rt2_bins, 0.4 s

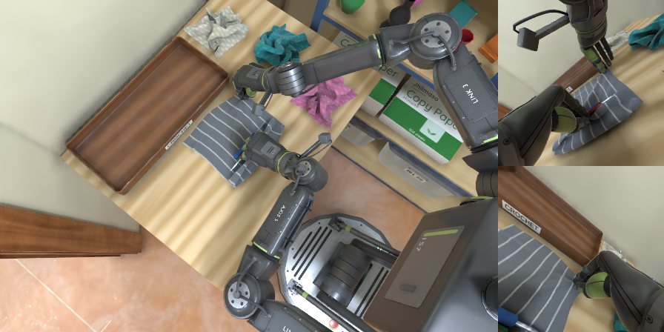R 641 -176 40, 7 6 -100, 100 0 7, 0, tips 15 42 125, 22 49 125, 5 48 126, -13 47 122, -28 49 109. L 519 -69 43, 31 -1 -95, -95 5 -31, 0, tips 15 -39 125, 23 -49 125, 4 -49 126, -13 -47 122, -28 -49 109. Base. Camera 375 176 933, 14 -21 -97, -81 -59 1

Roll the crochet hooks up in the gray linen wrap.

0 128 128 128 128 128 128 255 128 128 128 128 128 128 128 128 128 128 128 128 128 128 128 131 128 138 129 143 129 255 128 128 128 128 128 128 128 128 128 128 128 128 128 128 128 128 128 128
